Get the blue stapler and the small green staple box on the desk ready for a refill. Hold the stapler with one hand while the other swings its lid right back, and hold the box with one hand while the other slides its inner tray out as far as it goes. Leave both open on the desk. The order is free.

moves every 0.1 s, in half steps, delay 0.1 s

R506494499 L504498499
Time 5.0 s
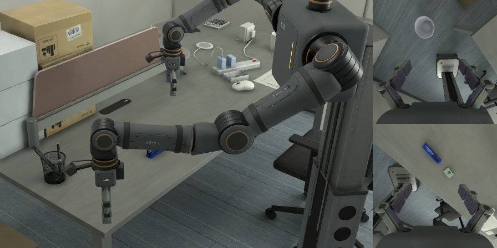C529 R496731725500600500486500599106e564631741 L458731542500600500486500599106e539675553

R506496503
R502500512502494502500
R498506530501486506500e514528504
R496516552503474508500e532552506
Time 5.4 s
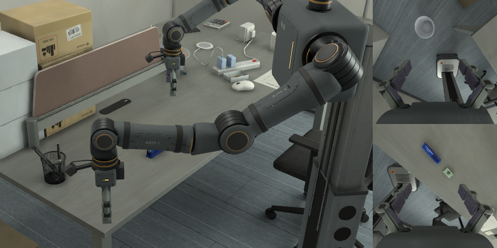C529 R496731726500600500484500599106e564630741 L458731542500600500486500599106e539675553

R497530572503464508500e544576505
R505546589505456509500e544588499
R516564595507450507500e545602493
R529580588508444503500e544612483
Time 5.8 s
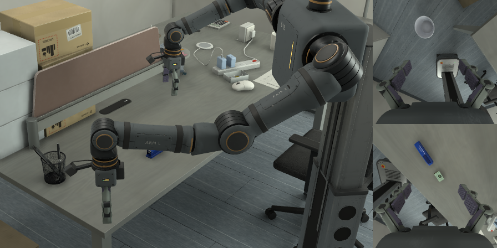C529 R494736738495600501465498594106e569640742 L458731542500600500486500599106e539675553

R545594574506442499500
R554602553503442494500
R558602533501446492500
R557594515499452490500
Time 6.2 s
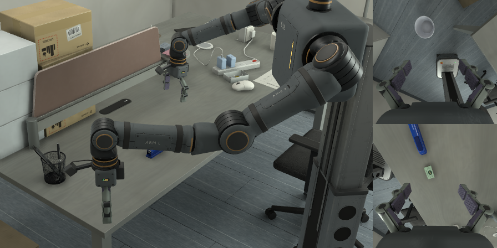C529 R500751750495600501438496578106e576656739 L458731542500600500486500599106e539675553

R548576502499462492500
R533552496501474494500
R519526494
hold
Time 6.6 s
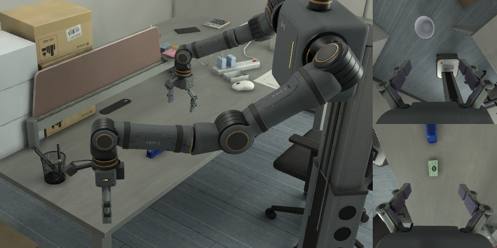C529 R507764751500600500423500564106e578669734 L458731542500600500486500599106e539675553

R504500499
R504498499500500500500
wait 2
R502502498500500500460 L504498502504500502460
R502512498500500500460 L505500509508498503460
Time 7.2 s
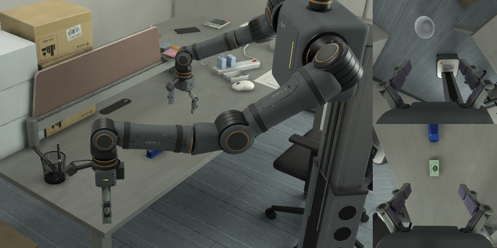C529 R508764750500600500422500563106e578670733 L458731542500600500486500599106e539675553

R504526499500500500460 L508500519517496506460
R504538499 L510502531525496509460
R504546499500500500463 L513504542535494512460
R504548497 L516506550541494513460
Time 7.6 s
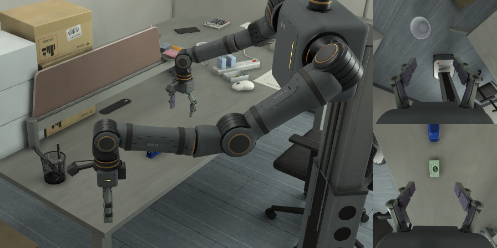C529 R508768751500600500422501563085e578674731 L458731545497600507484493598080e541677553

R504542497 L516506552543492513460
R504530497 L515504554544492516460
R502520496 L515504556546492516460
R502512498 L517504557546492516462
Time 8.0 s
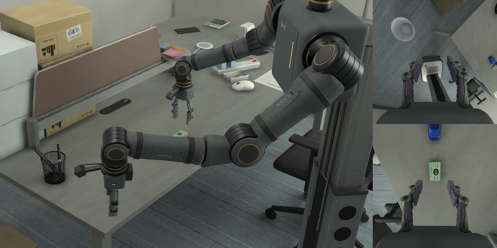C529 R508775750501600499422501563060e576680726 L460732553489595528482470594054e547684551

L517504557546492516500
L517504557547492514500
L515502554546492516500
L515502554546492516500
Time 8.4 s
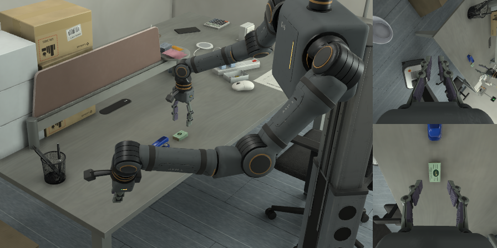C529 R508777750500600500422501563060e575681725 L463733562480584550482446582016e554690549

L515502554546492516500
L515502554544492516500
L515502554544492516500
L515502554544492516500
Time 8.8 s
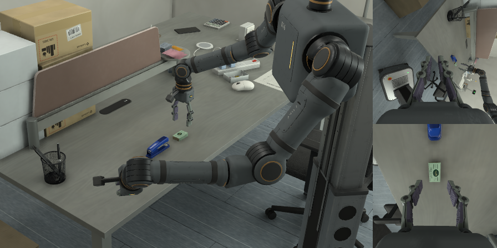C529 R508777750500600500422501563060e575681725 L465734571471567568484426566016e561695548

L515502554546492516500
L518502553546492516500
L516502552546492516500
L516502550545492514500
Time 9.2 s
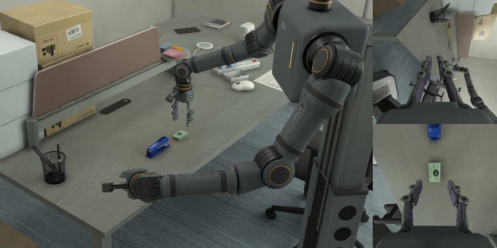C529 R508777750500600500422501563060e575681725 L467734580463546581488411545016e567698550

L514502548543492513500
L513500542537492513500
L512500532529494510500
L509500521519496506500
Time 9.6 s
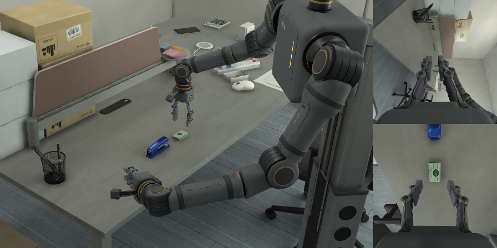C529 R508777750500600500422501563060e575681725 L469735589457523587494403522016e571700553

L507498511512498503500
hold
hold
hold
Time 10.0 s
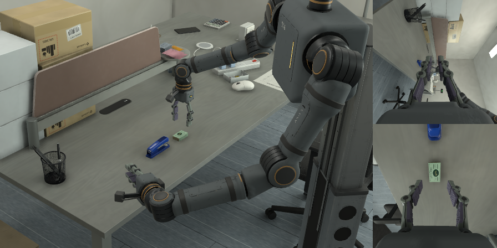C529 R508777750500600500422501563060e575681725 L470735591454514588496401513016e572701554

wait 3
R504494497 L504496499
hold
hold
L504498497
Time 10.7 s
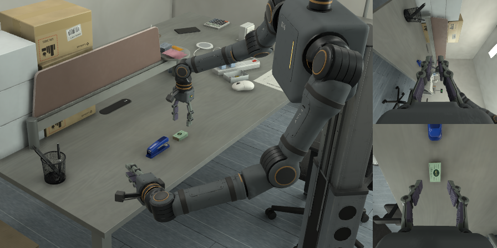C529 R508777750500600500422501563060e575681725 L470735592455514588496401513016e572701554

hold
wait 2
R500508498500500502494
R499520496500498502500
R495538491500494502500
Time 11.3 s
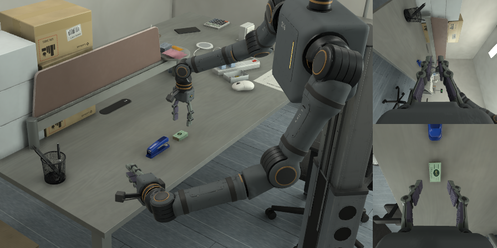C529 R508777750500600500422500563060e575681725 L470735591455514588496401513016e572701554

R493552489
R495558489502494500500
R497556492
R501544494
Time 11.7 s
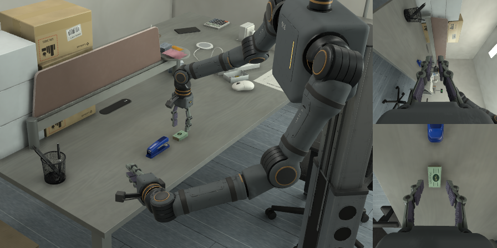C529 R507785749500600499421500561054e571686719 L470735591454514588496401513016e572701554

R502532496
R502520498
R502510498
R502504498
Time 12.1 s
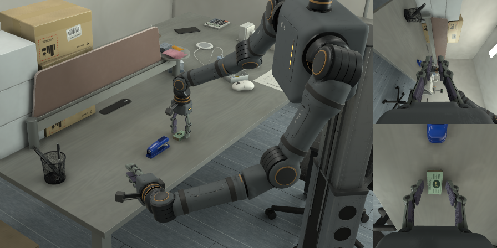C529 R507791749500600500420500560054e565688715 L470735591454514588496401513016e572701554

hold
hold
R502498498500500500477
hold
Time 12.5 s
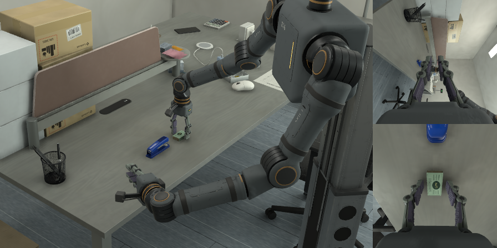C529 R507792749500600500420500560054e564688714 L470735591454514588496401513016e572701554

hold
R502496498
hold
hold
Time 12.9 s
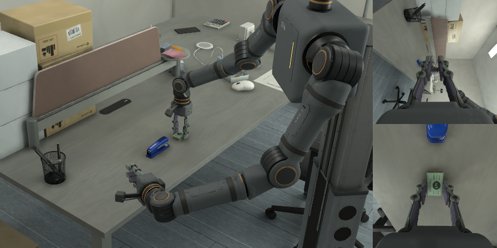C529 R507792749500600500420500560034e564688714 L470735591455514588496401513016e572701554

hold
R502496498500500500497
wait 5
R502490498
R502480498
R502462498
R501444494500502502500
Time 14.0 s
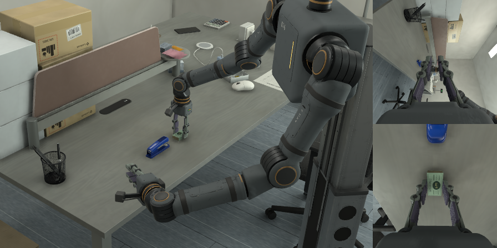C529 R507791749500600500420500560034e565688715 L470735591455514588496401513016e572701554

R496432483500508500500
R490428465500516500500
R479434439500526498500
R470442418500536498500 L502498498
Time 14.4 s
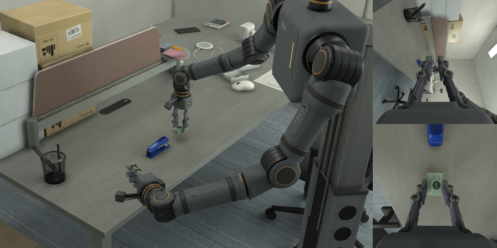C529 R506782747500600500422500563034e572685720 L470735591455513588496401513016e572701554

R462450401500544496500
R457452392500548498500
R455454390500550498500
R457456390500550496500
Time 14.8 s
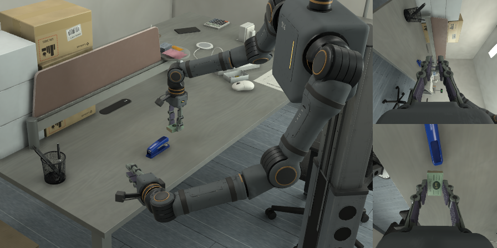C529 R500774733501600501437500578034e574686720 L470735591455514588496401513016e572701554

R457458388500550496500
R455456388500550496500
R455456388500550498500
R455456388500552496500
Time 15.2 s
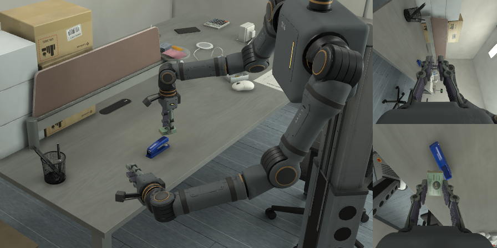C529 R493767715503600501461500592034e571691713 L470735591454514588496401513016e572701554

R457456388500552496500
R457456388499550496500
R457456388498550498500
R455456388498550498500
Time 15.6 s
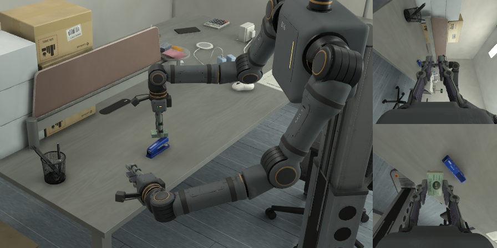C529 R486761698506600500489501599034e564697701 L470735591454514588496401513016e572701554

R455456388498550498500
R455456388499550496500
R457456388499550496500
R457456388498550498500
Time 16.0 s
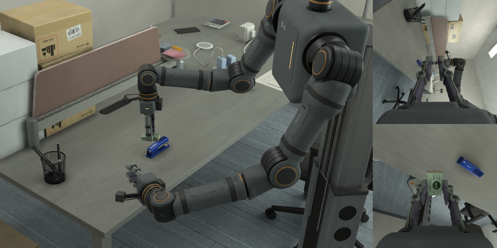C529 R478754680507600497517501599034e556699687 L470735591454514588496401513016e572701554

R457456388498550498500
R457456388496550498500 L502498500
R455456388496550498500 L500498504
R455456388496550500500 L497500510
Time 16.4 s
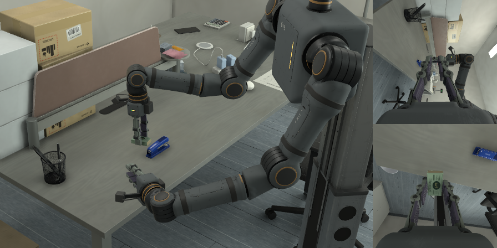C529 R471748662508600495543502590034e548697674 L470735591454513588496401513016e572701554

R455458390496550500500 L492500519
R457456390496550500500 L486502529
R457456390496550500500 L481504540
R457456390496550500500 L476506547500498502500
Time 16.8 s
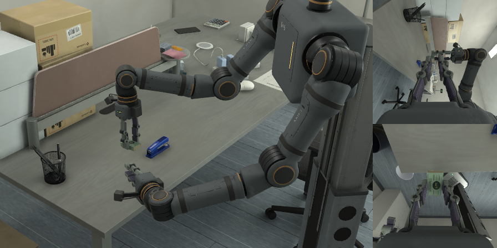C529 R463741644507599491567502575034e540692662 L469735594455513588496401513016e571701556

R460460398496546500500 L474504547
R465464409498542500500 L478504544
R474472430498532500500 L484502532
R482478451498522500500 L491502523
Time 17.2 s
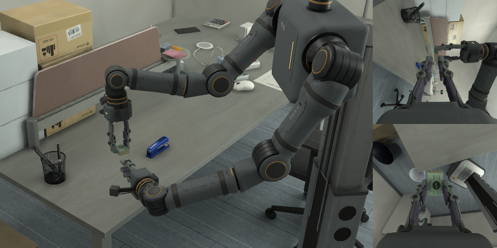C529 R457735628505599488584503555034e534685652 L464737601454513588497401513016e566699560

R491486475 L494500515
R498492488498506502500 L497498512
hold
hold
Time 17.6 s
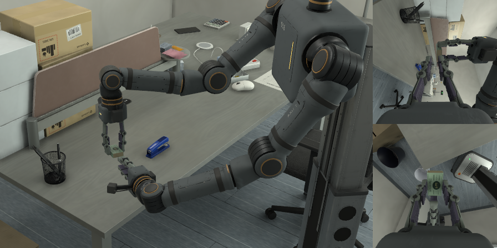C529 R454733621504599487589502546034e531681649 L463737604454513588497401513016e564698561

L502498502
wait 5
R504498502 L504496502
hold
R504498502
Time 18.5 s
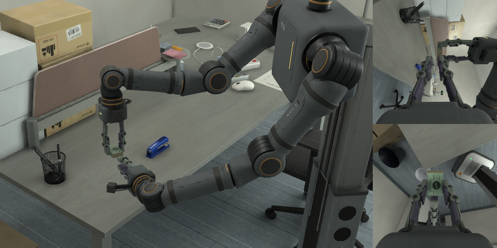C529 R454733621503599486589503546034e531681649 L462737605454513588497401513016e564698562

hold
hold
L499498506
L497498512
L491500521
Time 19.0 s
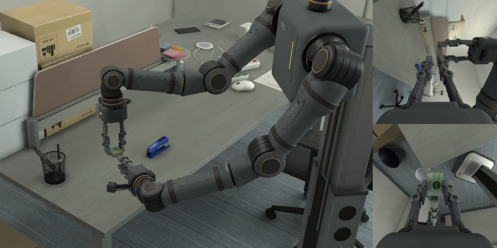C529 R454733621503599486589503546034e531681649 L462737605454513588497401513016e564698562

L489500527498502500500
L489502527
L491502525
L493500521
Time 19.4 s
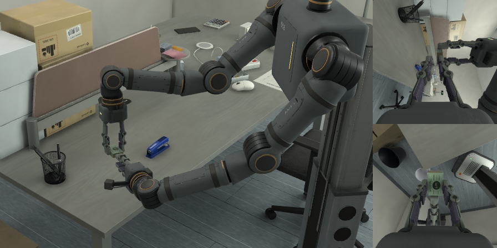C529 R454733621503599487589503546034e532681649 L460738609454514588497401514016e561696563

L496500518
L496498514
hold
L499496506
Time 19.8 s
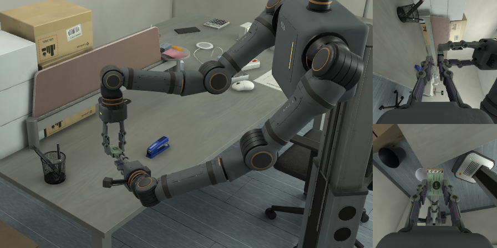C529 R454733621503599487589503546034e532681649 L459738612455514588497401514016e558694565

hold
R504498500 L504496497
L509496491
L515494480
R504498500502498500500 L520492468
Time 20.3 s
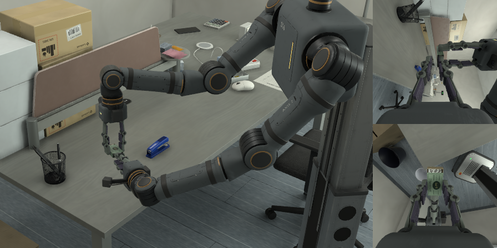C529 R454733621503599486589503546034e532681649 L459738612455514588497401514016e558694565

R502498500500482502500 L521490464
R502498500499462506500 L520492468500500500511
R502496500499434510500 L515492480
R502496502497412512500
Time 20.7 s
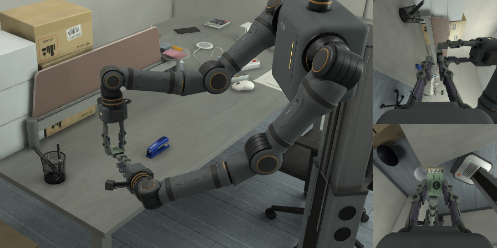C529 R454733621504599487585504553034e531681649 L461737607454514588497401514016e562697563

R504498500496392516500 L505494495
R502498500496380516500
R502498500496372518500 L504492499
R502498500496370518500 L504492499
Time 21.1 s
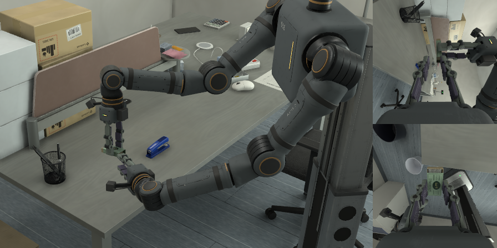C529 R454733621503599487546510588034e532681649 L462737605454514588496401514027e563697562

R504498500496370518500 L504490499
R504496502496370518500 L504492499
R504496502496370518500 L504492499
R504498500496370518500 L504492499
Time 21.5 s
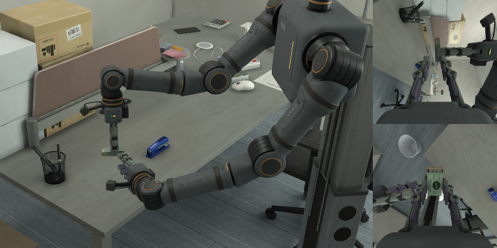C529 R454733621503599487475514596034e531681649 L462736605454514588497401514027e564698562

R502498500496368520500 L504492499
R502498500496368520500 L504492499
R502498500496368520500 L504492499
R504498500496370518500 L504490499
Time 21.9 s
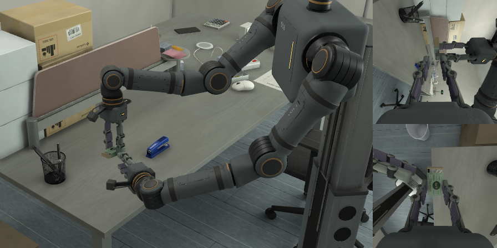C529 R454733621503599486417510555034e532682649 L462735604454514588496401514027e565698562

R504498500496376516500 L504490499
R504498500496384516500
R504496500496402514500 L504492499
R504496500497422512500
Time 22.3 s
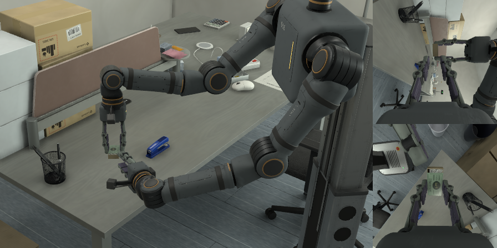C529 R454733621503599486401502489034e531681649 L463734604454514588496401514027e565698562

R504498500499450508500
R502498500500474504500
R502498500
hold
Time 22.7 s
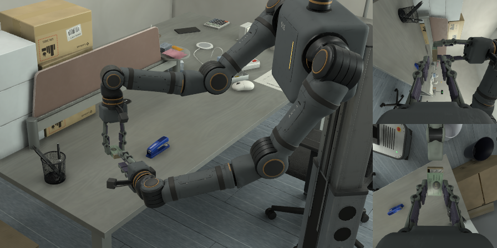C529 R454733621503599486411497455034e532682649 L463734604454514588497401514027e566699562

hold
hold
L501498506
L499500512
L494500519
